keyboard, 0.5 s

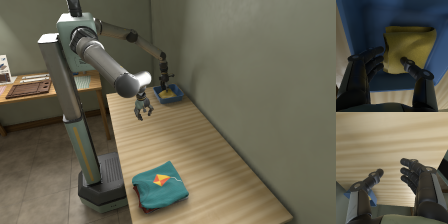R -151 743 1035, 5 98 17, -94 11 -33, 39, tips 0 -29 145, 23 27 147, 0 27 147, -23 28 147. L -17 840 1574, 8 99 -9, 34 -11 -93, 38, tips 0 28 145, 23 -27 147, 0 -27 147, -23 -27 147. Base. Camera 897, 0 57 82, 100 0 0

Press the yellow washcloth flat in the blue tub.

L> a3 r16 w8 i1 z4 thumb 0 2 0 index 0 -2 0 middle 0 -2 0 ring 0 -2 0
